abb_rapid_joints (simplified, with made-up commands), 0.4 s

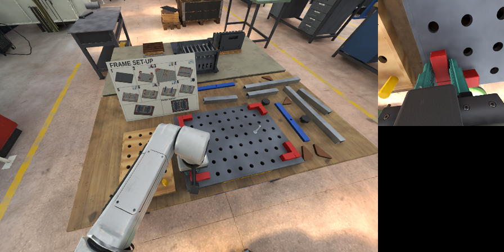R joints -86 69 104 115 -65 -87 -33, 652 139 31, 0 0 -100, 1 -100 0, 31. Torso joints 520. Base. Head -12 55. Camera 513 180 540, 56 -12 -82, -21 -98 0
MoveAbsJ [-85.9,68.6,103.8,114.7,-65.0,-87.2,-32.6], v10, fine, tool0;
g_MoveTo 30.8;
Set_torso [519.9];
Set_base [0.0,0.0,0.0];
Set_head [-11.9,55.0];

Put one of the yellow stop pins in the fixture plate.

MoveAbsJ [-88.9,72.8,98.8,117.0,-70.7,-90.2,-29.7], v150, fine, tool0;
g_MoveTo 33.8;
Set_base [0.1,0.2,0.0];
Set_head [-11.8,55.1];
